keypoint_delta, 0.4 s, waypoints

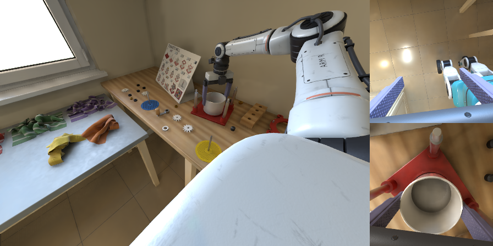R 169 392 601, 1 100 0, 97 -1 24, 117. L -323 156 -146, 0 100 0, 70 0 72, 128. Base. Head -46 43. Camera 464, 0 68 73, 100 0 0

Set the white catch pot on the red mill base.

R500503499488499501510499502 L500500500 B500500500 E500500
